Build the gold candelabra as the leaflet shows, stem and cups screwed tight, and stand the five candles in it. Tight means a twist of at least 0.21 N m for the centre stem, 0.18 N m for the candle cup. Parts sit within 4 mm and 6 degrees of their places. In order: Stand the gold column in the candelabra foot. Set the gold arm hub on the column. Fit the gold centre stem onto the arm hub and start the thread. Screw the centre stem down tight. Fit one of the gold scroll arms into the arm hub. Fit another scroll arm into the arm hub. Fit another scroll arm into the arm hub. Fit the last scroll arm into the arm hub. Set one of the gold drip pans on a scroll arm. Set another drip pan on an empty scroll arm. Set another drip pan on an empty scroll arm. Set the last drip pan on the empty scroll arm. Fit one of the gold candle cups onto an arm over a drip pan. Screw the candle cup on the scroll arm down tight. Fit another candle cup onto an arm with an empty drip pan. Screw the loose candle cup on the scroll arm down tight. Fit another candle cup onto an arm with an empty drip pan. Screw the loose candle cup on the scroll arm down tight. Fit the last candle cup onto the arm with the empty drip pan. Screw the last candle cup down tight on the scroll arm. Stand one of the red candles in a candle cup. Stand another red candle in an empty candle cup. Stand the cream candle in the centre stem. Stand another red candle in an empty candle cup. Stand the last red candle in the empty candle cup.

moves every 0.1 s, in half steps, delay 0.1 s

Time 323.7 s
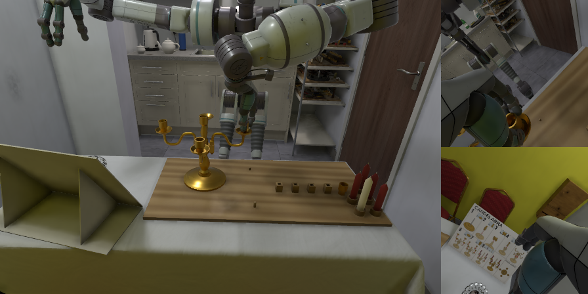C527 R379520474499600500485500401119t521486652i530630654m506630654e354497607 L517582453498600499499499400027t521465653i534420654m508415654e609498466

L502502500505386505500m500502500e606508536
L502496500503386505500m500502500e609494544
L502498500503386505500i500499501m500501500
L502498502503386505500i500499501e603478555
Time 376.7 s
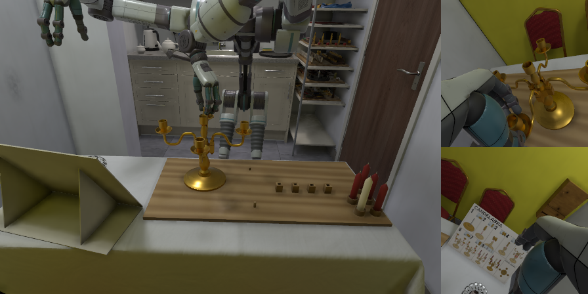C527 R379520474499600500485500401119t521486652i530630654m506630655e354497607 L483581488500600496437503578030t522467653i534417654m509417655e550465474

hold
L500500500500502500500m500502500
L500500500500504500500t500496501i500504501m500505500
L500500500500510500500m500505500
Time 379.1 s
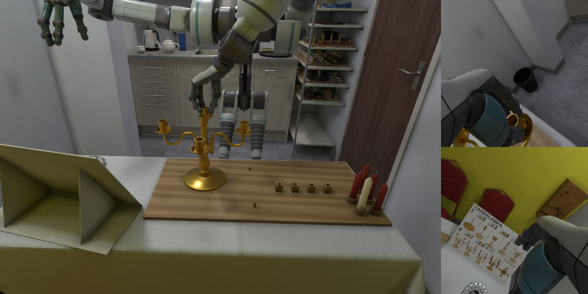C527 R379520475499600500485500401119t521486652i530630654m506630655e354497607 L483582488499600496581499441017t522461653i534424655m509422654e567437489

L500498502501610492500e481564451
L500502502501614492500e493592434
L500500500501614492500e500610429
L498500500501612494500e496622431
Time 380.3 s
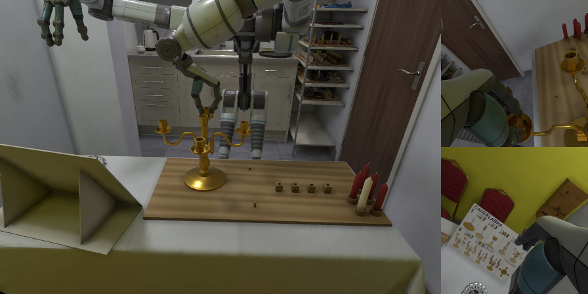C527 R379520475499600500485500401119t521486652i530630654m506630655e354497607 L483582488500600497405499469017t522461653i534425654m509423654e551476469

hold
hold
hold
hold
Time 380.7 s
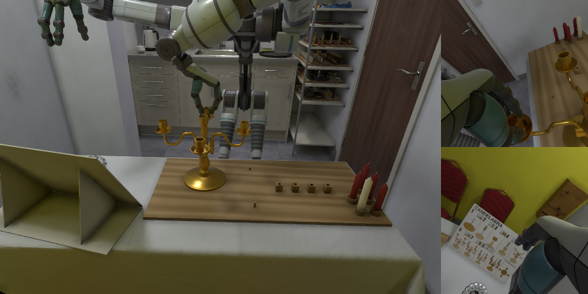C527 R379520475499600500485500401119t521486652i530630654m506630655e354497607 L483582488500600496405499470017t522461653i534425654m509423654e551476469

Lt500484495i499507498m499508497
L500498500500498500500t500497500i500501500m500502500
L500498500500494500500t500501500i500499500m500499500
L500500500500486500500e504496501
L500500500500462502500t500500499i500499499m500499499
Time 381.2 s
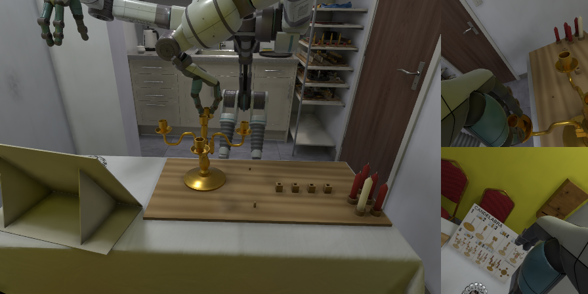C527 R379520475499600500485500401119t521486652i530630654m506630655e354497607 L483582488500600497406499467020t522463653i534423655m509421655e551476469

L500500498499434504500t500500499m500499500
L502500498499410504500t500503500i499496500m500496500e557508486
L504502499499396504500t500504500i499494500m500496500
L502500498499388506500t500504500i499494500
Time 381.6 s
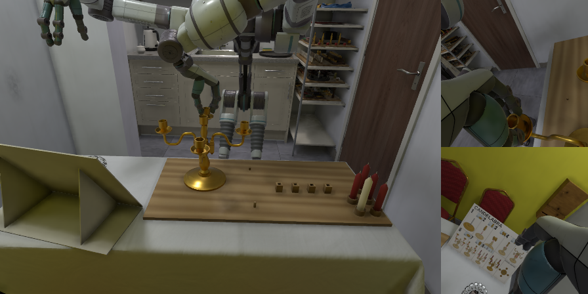C527 R379520474499600500485500401119t521486652i530630654m506630654e354497607 L483582488501600495439496421027t521466653i533419654m509418654e560477467

L502502500501386506500t500501500i500497500e602500491
L504500501501386508500i501500500
L504500501501386508500
L504498501501384508500e607468515
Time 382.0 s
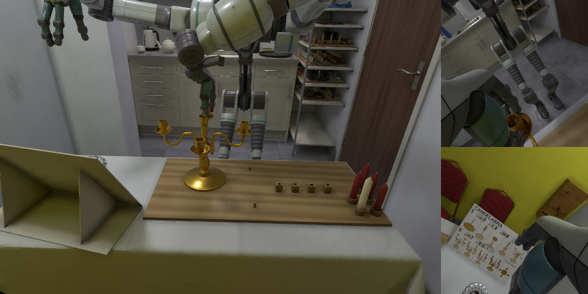C527 R379520474500600500485500401119t521486652i530630654m506630655e354498607 L483582488501600495503495400030t521468653i534416654m509417654e579475467

L502500502501384508500
L502498502501386508500
L501498504501386508500
L499498504499386508500
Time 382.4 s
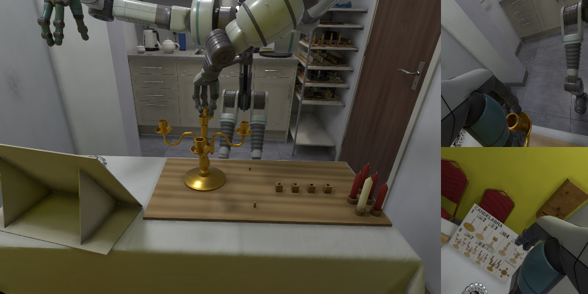C527 R379520474499600500485500401119t521486652i530630654m506630655e354498607 L484582488502600496580497440030t521467653i534417654m509417654e592461474

L499498504499388508500
L499498504497400506500
L500498502497410506500
L500500500497418504500e381418580
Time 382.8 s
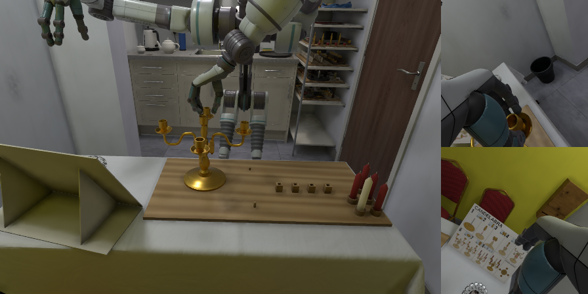C527 R379520475499600500485500401119t521486652i530630654m506630655e354497607 L483582489500600498600500507030t521467653i534417654m509417654e573434491

L502500498497418504500e388442573
L502500498495416503500e400460560
L502500500496416501500e419480543
L500502502496416501500e441500518
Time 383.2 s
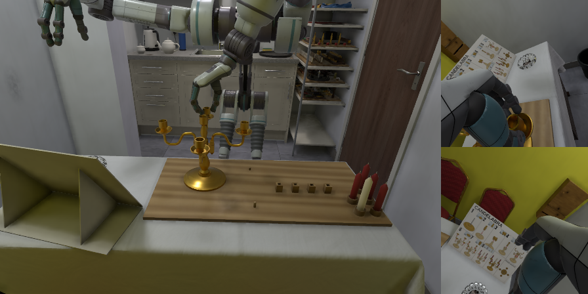C527 R379520475499600500485500401119t521486652i530630654m506630654e354497607 L483581488499600497584502555030t521467653i534417654m509417654e555426502

L498502502498416502500e460518494
L498502502498410502500e477540464
L498502502498406502500e491566434
L500504502500402502500e501598409
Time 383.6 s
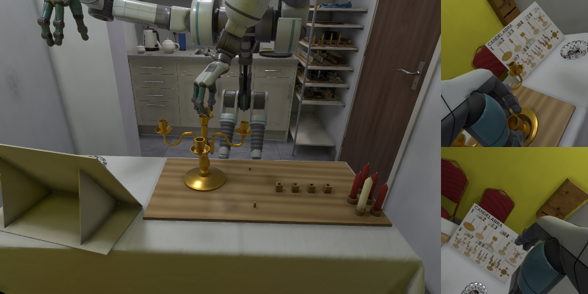C527 R379520475499600500485500401119t521486652i530630654m506630655e354497607 L483581488499600496529504595030t521467653i534417654m509417654e551433496

L500504502500400502500e505624398
L500504502500398500500e490620414
L498504502500398500500e478616432
L496502501500406500500e475598450
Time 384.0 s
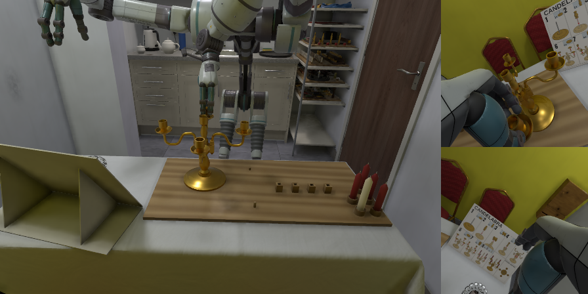C527 R379520474499600500485500401119t521486652i530630654m506630655e354497607 L483582488499600496469503595030t521467653i534417654m509417654e551456478

L497502504500440500500
L499502504500476498500e490528488
L500502502500496498500
hold
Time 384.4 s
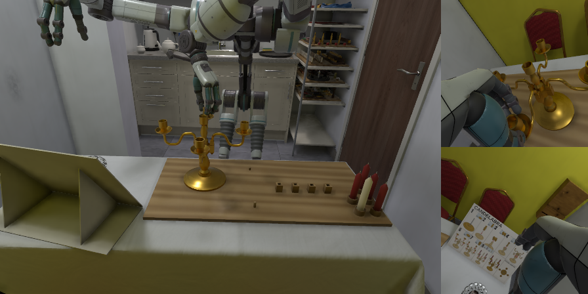C527 R379520475499600500485500401119t521486652i530630654m506630655e354497607 L483582488500600496438503578030t521467653i534417654m509417654e549464474

hold
L500500500500502500500t500497500i500502500m500503500
L500500500500504500500t500496500i500504500m500505500
L500500500500510500500m500505500
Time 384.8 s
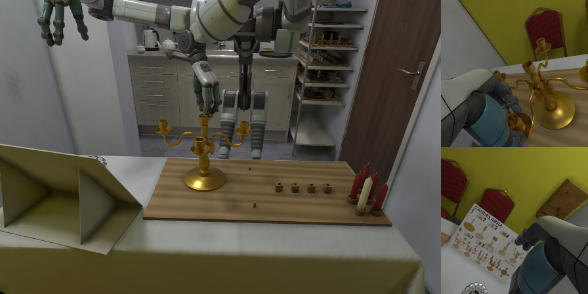C527 R379520475499600500485500401119t521486652i530630654m506630655e354497607 L483582488500600496438503578027t521466653i534418654m509418654e550464474

L500500502500520500500t500497500i500504500m500501500
L502500502500544498500t500497500i500504500e537520483
L502500502500568498500t500502500i500501500m500499500e572544466
L502502500500590498500t500492498i499504499m500506498e606570455
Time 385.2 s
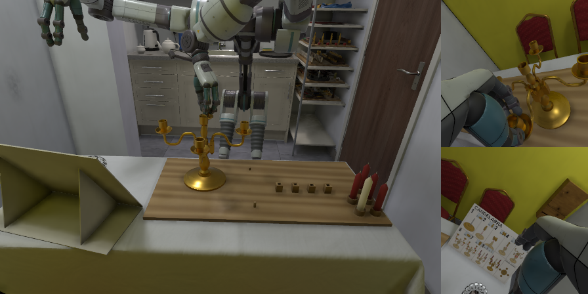C527 R379520475500600500485500401119t521486652i530630654m506630655e354498607 L483582489501600497463503593022t522463653i534422655m509420655e556468471

L502500498500606498500t501482494i498508497m500511496e626556466
L504500501500614498500t502474491i498512495m499514494
L504498501500616498500i498511496m499512495e639492504
L502498500500616498500i498511497m499513495e637480516
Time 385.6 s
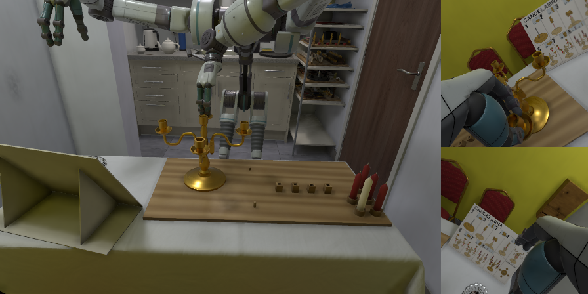C527 R379520474499600500485500401119t521486652i530630654m506630655e354498607 L483582488501600496527503596017t522461652i534423654m509422654e581473467

L502498500500614498500e626480522
L502500500502608500500i498512496e603474527
L504498499504602501500
L502500498504590499500e519428537
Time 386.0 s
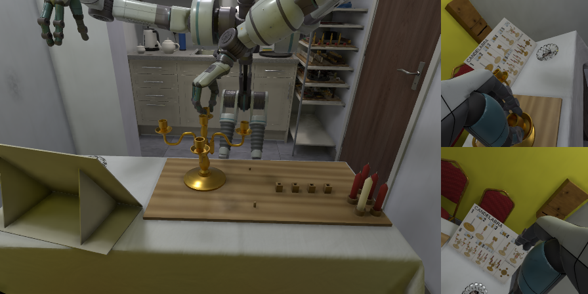C527 R379520474499600500485500401119t521486652i530630654m506630655e354498607 L484582489501600495590501544017t522460652i534423654m508422654e599466473

L500498498502578498500e465400545
L498498500502568500500e410372560
L498498498502566500500
L500498498502564498500
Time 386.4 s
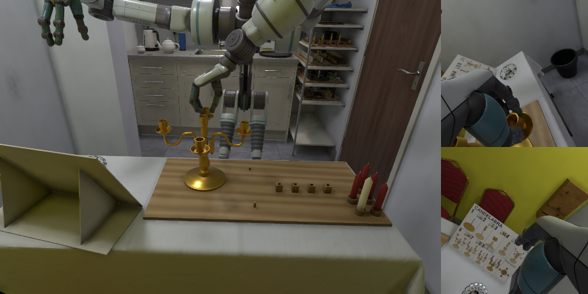C527 R379520474499600500485500401119t521486652i530630654m506630655e354497607 L483582488499600495600500494017t521460652i534423654m508422654e586444483

L500498498501562496500e383434552
L502498498501562496500e424474525
L504500501501572494500e447502502
L502498500501586494500e453522487
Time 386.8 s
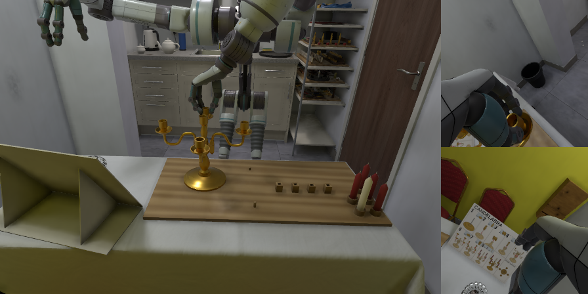C527 R378520475499600500485500401119t521486652i530630654m506630655e354497607 L483582488499600495590499457017t521460652i534423654m508423654e569437489

L500500502501600494500e466546467
L498500502501608494500e485572447
L498500502501612492500e496598433
L498500500501614492500e496614429
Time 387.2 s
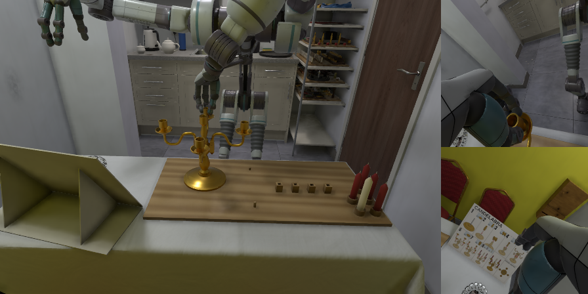C527 R379520474499600500485500401119t521486652i530630654m506630655e354497607 L484582488499600496541497409017t521461652i534424654m508423654e566449480

L498500500501614494500e490626432
L496500501501614494500e483632439
L494500501499606494500e470620453
L492500501499584496500
